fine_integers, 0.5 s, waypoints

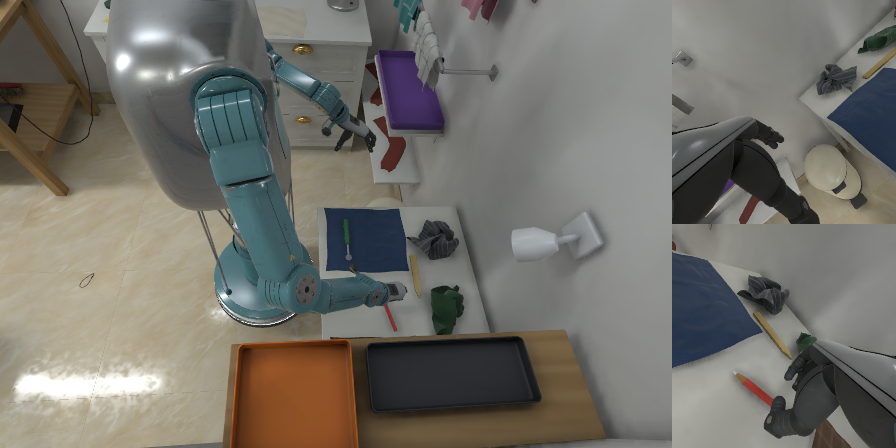R 371 -387 45, 0 0 -100, 100 4 0, 16, tips 17 26 106, 17 70 108, 7 44 75. L 384 102 193, 0 0 -100, -98 18 0, 96, tips 15 12 123, 21 -106 124, 4 -106 125. Base. Camera 58 -667 1079, 19 48 -86, 97 -24 8
37116,-38688,4516,-21769,-22590,7,1600,1683,2583,10633,1718,6974,10786,660,4394,7476,38413,10154,19316,20139,-24106,62,9600,1517,1196,12310,2121,-10565,12424,411,-10619,12530,0,0,0

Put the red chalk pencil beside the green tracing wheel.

37352,-39889,3821,-21474,-22875,-4,637,1791,3411,10313,1868,5885,10380,662,4398,7253,38416,10155,19312,20138,-24105,62,9600,1514,1192,12312,2123,-10560,12426,411,-10614,12531,14,-28,-1
